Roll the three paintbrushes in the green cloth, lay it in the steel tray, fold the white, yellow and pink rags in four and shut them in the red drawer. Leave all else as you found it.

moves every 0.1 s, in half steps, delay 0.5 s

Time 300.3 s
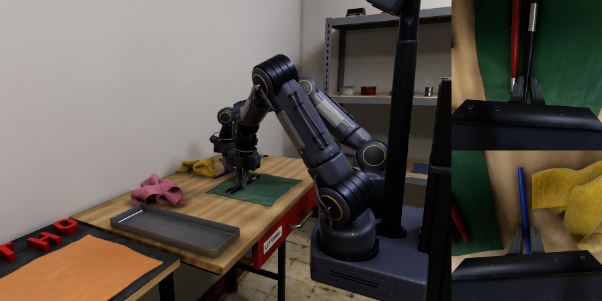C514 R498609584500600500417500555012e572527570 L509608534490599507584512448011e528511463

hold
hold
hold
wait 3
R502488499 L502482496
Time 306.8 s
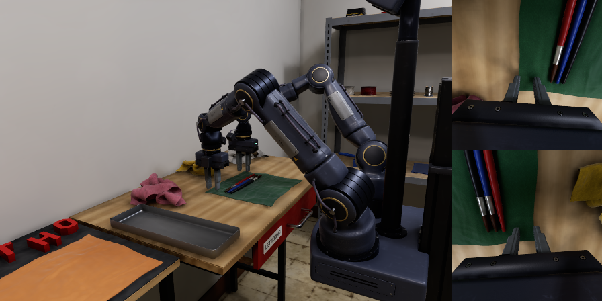C514 R514606576500600500415500552026e585517568 L484607530500600500586500449025e517519466

hold
R502502499500500500496 L502504499500502500497
R503502498 L504504499500502500494
R505502496500500500494 L506504498
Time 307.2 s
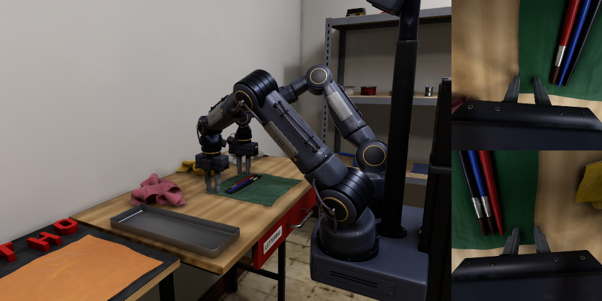C514 R514609576500600500415500552026e585517568 L484609530500600500586500449025e517519466

hold
R505502496 L505504496499500498497
R506502498499500498494 L506504495499500498494
R508502497 L506504495
R506502495500500500495 L506504495500500500496
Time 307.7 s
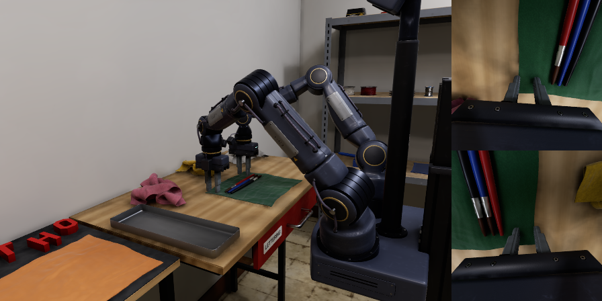C514 R514609576499600500415499552026e585517568 L484609530500600500585500448025e517519466

R508502494 L508504494
R509502496500498500497 L510504493499500498497
hold
R504502499499500498497 L505504496500500500497
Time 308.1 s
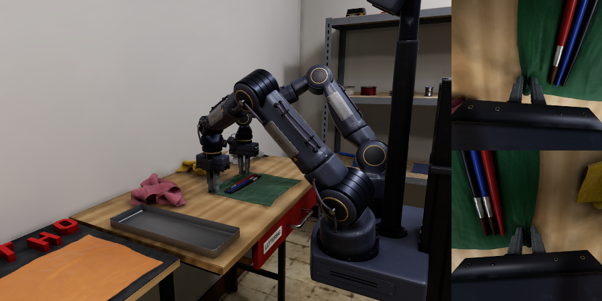C514 R514609576500600500415500552014e585517568 L485609530500600500585500448013e517519465

hold
R503502498
R503502498502500499504 L503504498499500498500
hold
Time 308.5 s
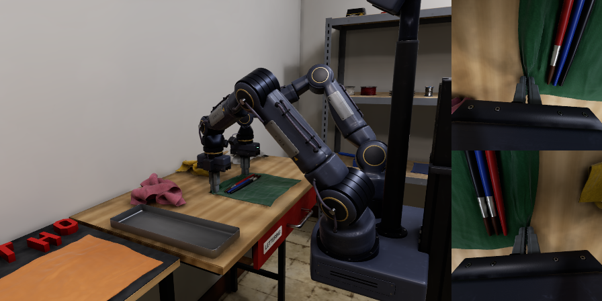C514 R515609575499600500414499551003e586516568 L486609529500600500585500448003e518518465

L503504498499500498504
hold
hold
hold
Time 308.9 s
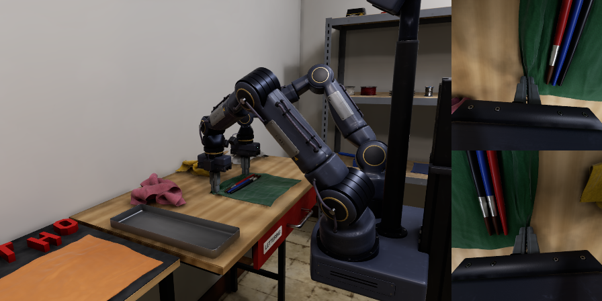C514 R516609575500600500414500552002e586516568 L486609529500600501586501448002e518518464

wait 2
R505492496503500508500 L505494496505500506500
R508484497508500514500 L508486497511500515500
R509478496510500517500 L511480495511500519500
R510480493511500519500 L510480493510500517500
R511482492513500521500 L511482492511500519500
R516482491513500521500 L516482491513500521500
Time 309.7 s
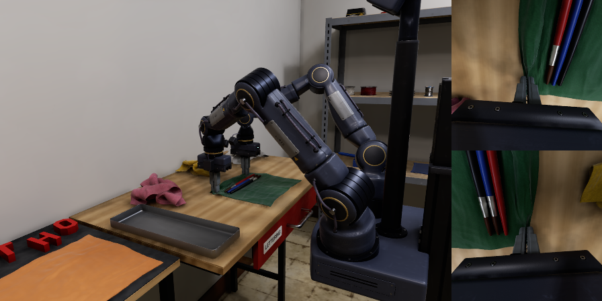C514 R516609575500600500414500552002e586516568 L486609529500600500586500448002e518518465

R519484489513500521500 L519484489514500522500
R521488487514500522500 L521488487514500522500
R519494489513500521500 L521494487511500519500
R517496490510500517500 L519496489510500517500
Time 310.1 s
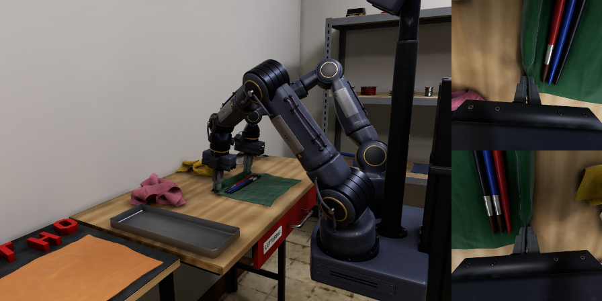C514 R517606574488599507415486551002e594511565 L488605528488599508585514449002e523513459

R517498490512500516500 L516498488510500517500
R519498489512500516500 L516498488510500517500
R519498489510500517500 L517498490510498517500
R517498490510500517500 L519500489510498517500
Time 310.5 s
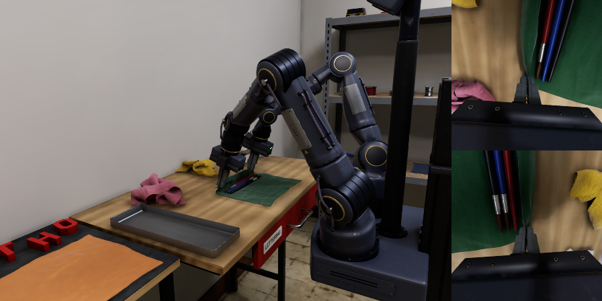C514 R521602572472594517419467549002e604506561 L491602526472594518581533451002e531507453

R519500491510502517500 L518500487509500519500
R519500489509502516500 L519500489509500516500
R522502489511500515500e509492479 L519502489509500516500
R520504490511500515500e505492479 L518504487509500516500
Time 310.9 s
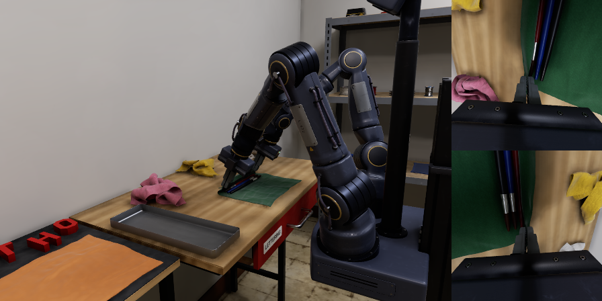C514 R524602570460588524424453545002e610503557 L495602524460588525576547454002e538504449

R519506489509500516500 L519506486509498516500
R518504487509500516500 L519504489509498516500
R511502492505500511500 L512502493507500510500
hold
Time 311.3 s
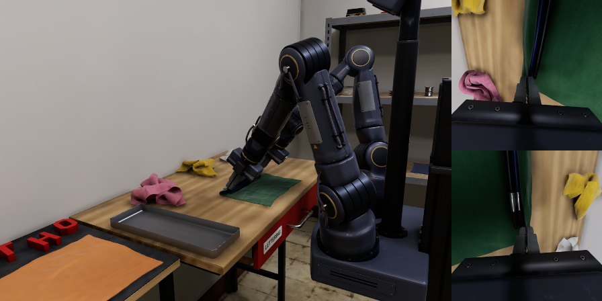C514 R529602567448580532432440541002e615501552 L499602521448580531568560459002e544501448

hold
hold
R508498494501500502500 L508498497
R513500491 L514500492501500502500
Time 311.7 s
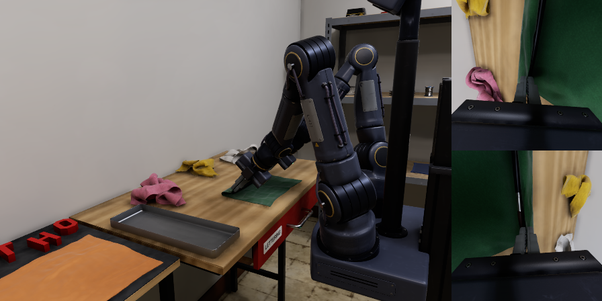C514 R532604565441572536438431537002e616500551 L503604519440572536562569463002e546501449

R516502491501500502500 L516502491502500503500
R514502492502500503500 L514502492
R514504492 L514506492501500502500
R513506491501500502500 L513506491
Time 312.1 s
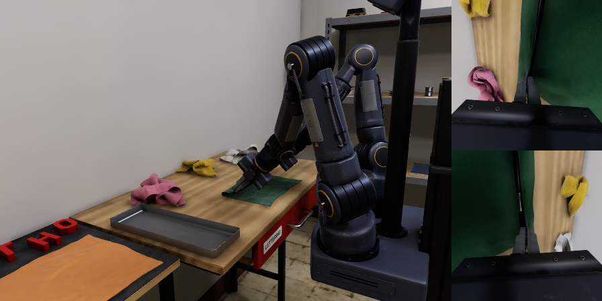C514 R533604565440571536439430537002e616500551 L503604519440571537561571464002e546501449

R511508492501500502500 L511508492501500502500
R510508493501500502510 L508506494502500503510
R506502498501500502506 L505502496501500502506
R504498499501500502511 L503498498498500501511
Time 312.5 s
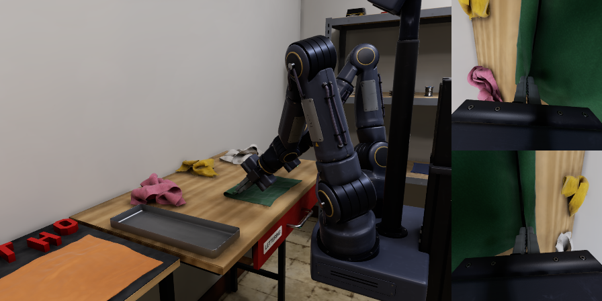C514 R535604563438570537440428536002e617500551 L506604517439570537560572464002e546501449

R502496499
R502496499 L502496499
hold
R503498498 L503498498
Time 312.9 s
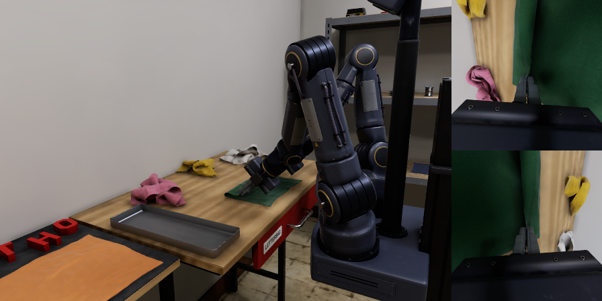C514 R537606562438569538441427535002e616501551 L508606516438568538559573465002e546501450

hold
hold
hold
hold
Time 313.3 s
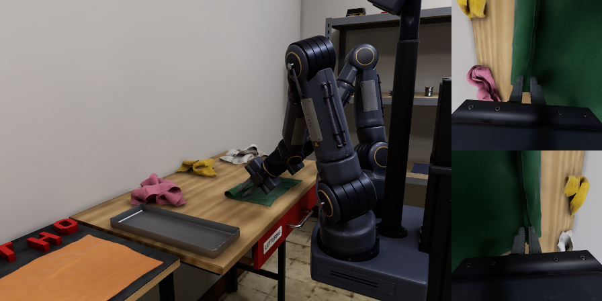C514 R538606562437568538442427535010e616500551 L508606516438568538559573465013e546501450

hold
R510494493499500498503 L512494493500500497503
R517488490498500497507 L521490487499500496507
R517484490498500497500 L521486487
R512486493496500495514 L511484492498500497514
R504484495495502489500 L506482498493500490500
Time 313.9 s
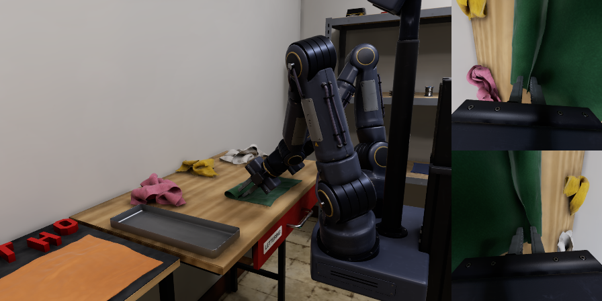C514 R538606562437568538442427535013e616500551 L508606516438568538559573465013e546501449

R496480495490502483506 L504480505488500484506
R491478491489500481500 L504478512489500481500
R489478488489498481507 L503478515487500479507
R488482487487500479500 L505482516487500479500
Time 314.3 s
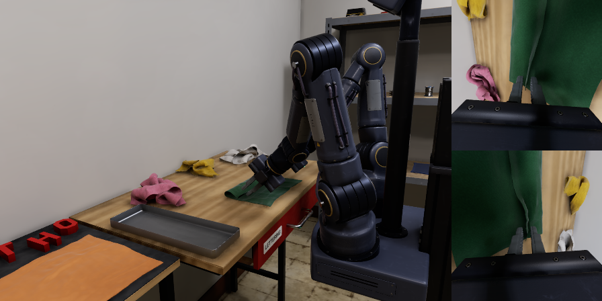C514 R541603560439570537440429536021e622500551 L512603514439570537560571464021e548500445

R486486488487500479505 L503486518487500479505
R485492489487500479500 L502492516487500479500
R485496489486500478504 L500496517487500479504
R482498493486500478500 L499498518487500479500
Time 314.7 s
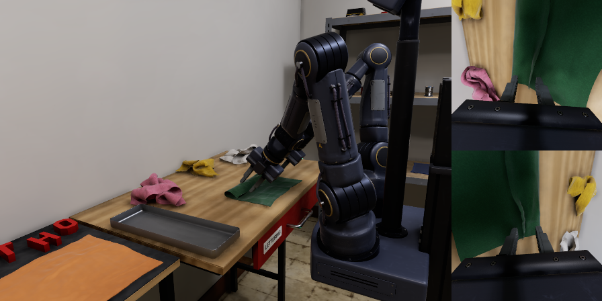C514 R540599559448579532432439541039e627501552 L512599515448579532568561459039e549500439

R481498494486498478504 L495498521488500477504
R478498494486500478500e451504494 L494498522488502477500
R476498495487500479505e446506494 L494498522487502479505
R474498494487500479500 L491498521487500479500
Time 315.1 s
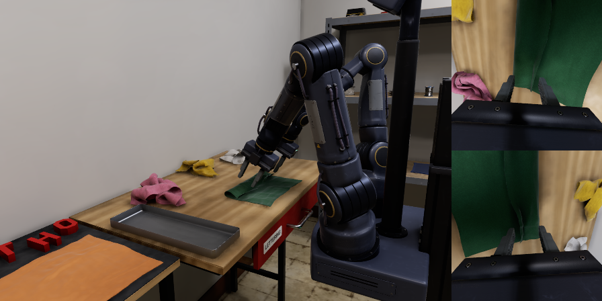C514 R536597556463590523423457547049e622500552 L513597520463590522577543454049e546501442

R475498496489500481500 L489498523487500479500
R483500497492500489500 L493498515493500488500
hold
L503498498500500500500
